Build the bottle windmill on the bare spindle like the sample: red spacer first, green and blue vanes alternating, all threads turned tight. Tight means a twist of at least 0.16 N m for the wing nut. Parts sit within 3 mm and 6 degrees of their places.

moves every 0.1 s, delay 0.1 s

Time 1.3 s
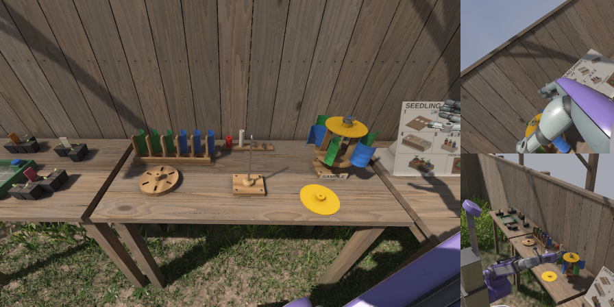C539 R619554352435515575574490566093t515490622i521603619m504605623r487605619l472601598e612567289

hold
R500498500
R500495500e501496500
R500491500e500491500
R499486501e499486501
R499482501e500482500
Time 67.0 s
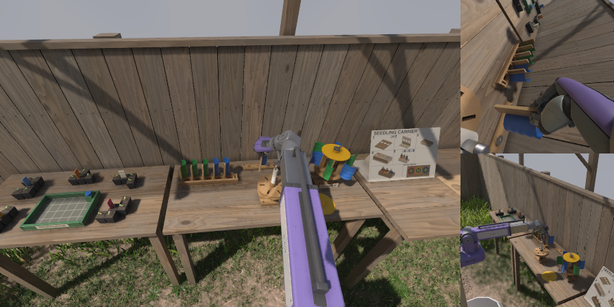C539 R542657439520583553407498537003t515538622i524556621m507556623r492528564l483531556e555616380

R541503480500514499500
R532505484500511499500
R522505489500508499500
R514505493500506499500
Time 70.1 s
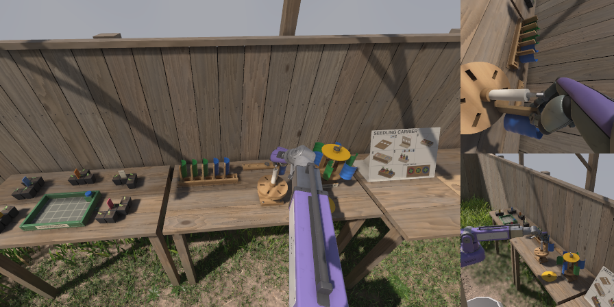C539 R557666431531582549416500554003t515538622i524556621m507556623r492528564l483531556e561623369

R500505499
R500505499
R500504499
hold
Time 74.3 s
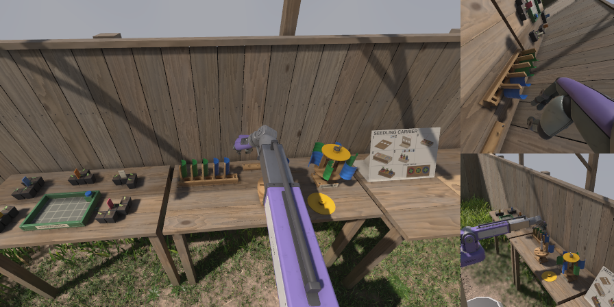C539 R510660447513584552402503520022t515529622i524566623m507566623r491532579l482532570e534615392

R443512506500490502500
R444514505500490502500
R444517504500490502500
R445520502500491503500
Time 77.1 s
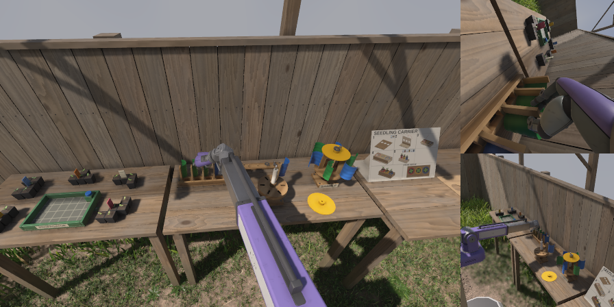C539 R459688450493584554400497492019t515530622i524563623m507564623r491532579l482532570e497642404

Rt500504500m500496500
Rt500504500i499500500m500496500
Ri499499500m500496500
Rt500504500i500496499m500496500
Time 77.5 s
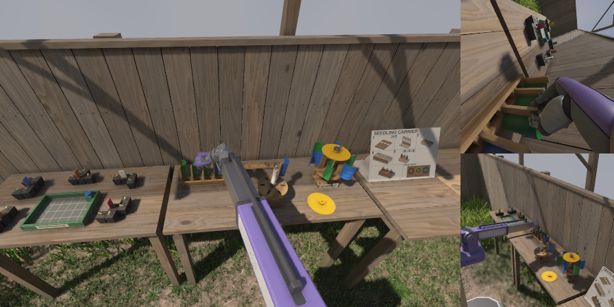C539 R459688450493584554400497492009t515536622i524559622m507559623r491532579l482532570e497642404

Rt500504500m500496500
Rt499500500i500501500m499500500
Rt500506498i499498500m499498499r500499498l501500500
R501499499t501511495i498495499m499495497r501499496l501499497
Rt502515494i498492498m500492497l502499496
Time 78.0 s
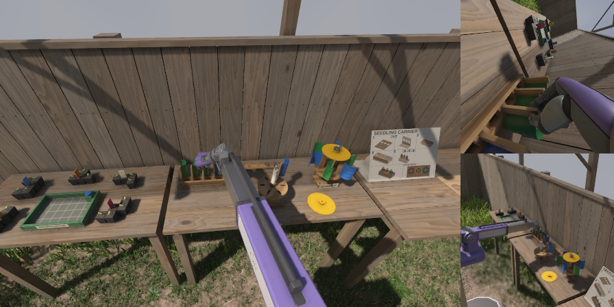C539 R459688450493584554400497492006t515537622i524558622m506558623r491531578l482532570e497642404

Rm500493497r500499496
Ri499493498m500492497r500499496l502500496
Rt502514494r500499496l502500496
Rr500499496
Rm499493497r500499496l501499496
R501496499
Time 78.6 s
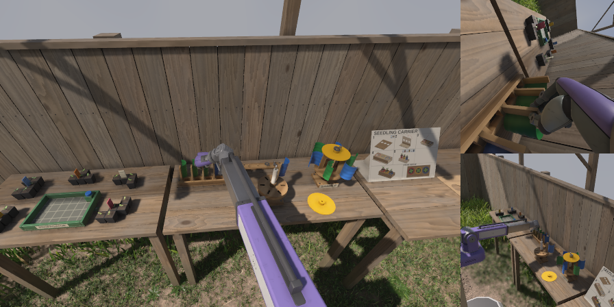C539 R459688450493584555400497492003t515538622i523556622m507557623r492530572l484531563e497642404

R501486499r500499496l500499497
R501472498r500499496l500500498
R503457495501497500500
R505448491501494500500r500500496l500501499
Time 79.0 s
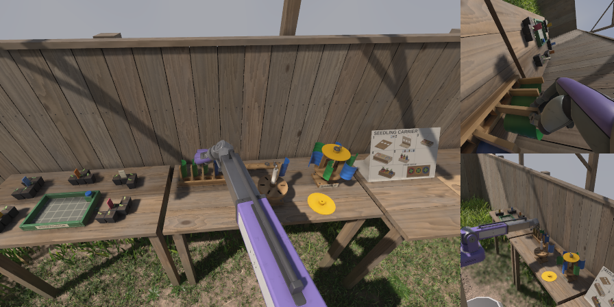C539 R459681450493583555400497492003t515538622i523556622m506557623r492528568l484530559e497638404

R513448483501492500500
R522454476500491500500
R535465472500491500500r500500497l500500499
R546475472501492500500
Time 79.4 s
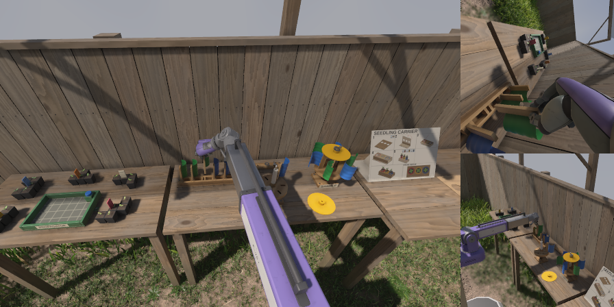C539 R465662443487583554402497481003t515538622i523556622m506557623r492528566l483531557e502621400

R554484475501492500500
R558489479500492499500
R560494484500492499500
R560497488500493499500
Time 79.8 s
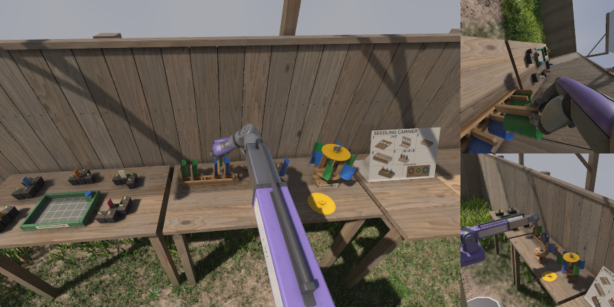C539 R486656433481582554405498470003t515538622i523556622m506557623r492528564l483531556e521615393

R562499491500493499500
R562500494500494499500
R563501496500494500500
R562502498500495500500
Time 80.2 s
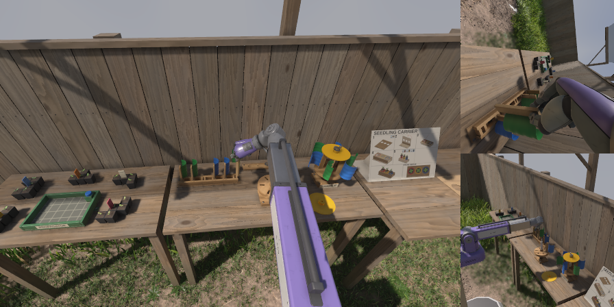C539 R510655430477582552408499461003t515538622i523556622m506557623r492528564l483531556e541614392

R562503500500495499500
R561505501500496499500
R555506502500496499500
R546507503500497499500
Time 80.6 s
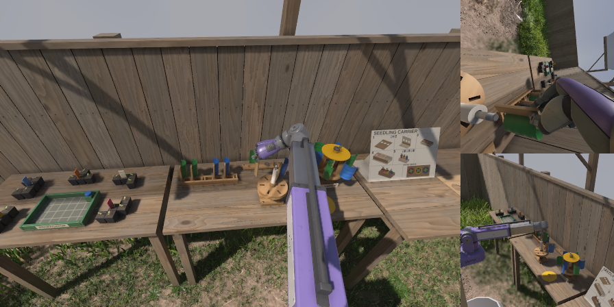C539 R534657430473582551411499455003t515538622i523556622m506557623r492528564l483531556e563615394

R532507503
R520508502500499499500
R509508500
R503507499
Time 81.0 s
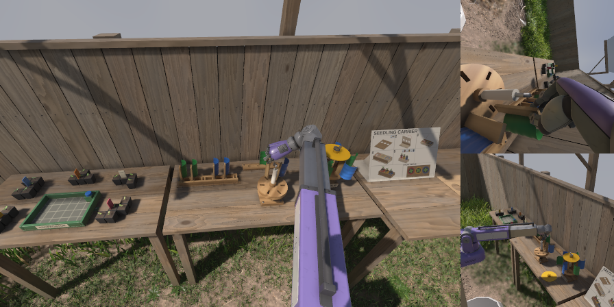C539 R545660431473582550412500453003t515538622i523556622m506557623r492528564l483531556e574617397

hold
R500501499
hold
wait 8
R500499499501500501500
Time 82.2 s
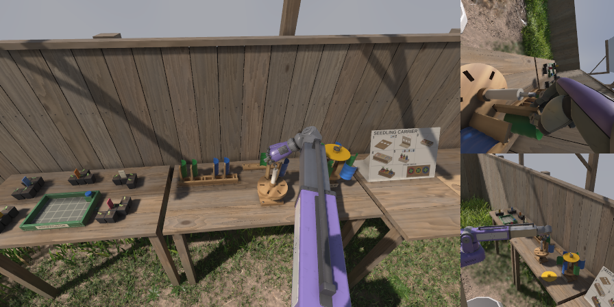C539 R545662431473582550412500453003t515538622i523556622m506557623r492528564l483531556e575619397

R500500499
R500501499501500501500
R500503499501500501500
R500504499
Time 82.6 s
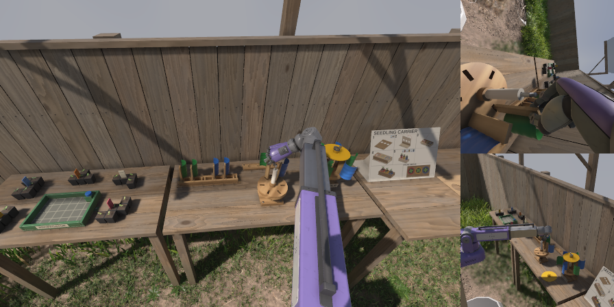C539 R545662431472581551412499453003t515538622i523556622m506557623r492528564l483531556e575620397

R500505499
R500504499
R500504499
R501505499t501514494m500492496r500501498
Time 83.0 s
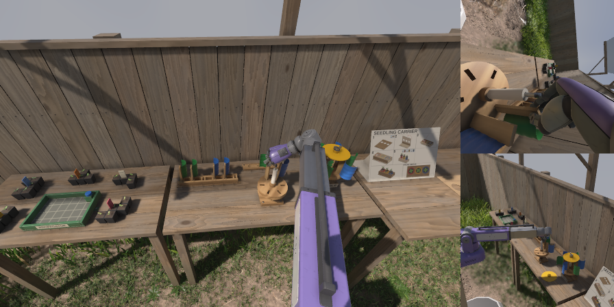C539 R545664431472581552412499453003t515538622i523556622m506557623r492528564l483531556e575622397

R501505499
R500505499
R500505499
R500505499
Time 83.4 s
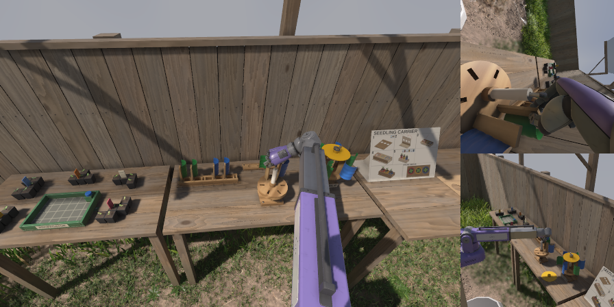C539 R545667431472581552412499453003t515538622i523556621m507556622r492529564l483531556e576624397

R500505499
R500503499
hold
R501499499
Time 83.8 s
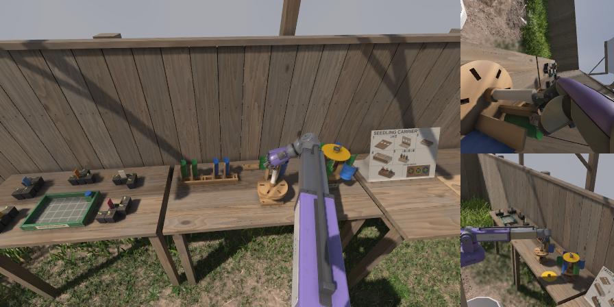C539 R545668431471581552412499453003t515538622i523556621m507556622r492529563l483531556e576626397

hold
R500499500
hold
hold
hold
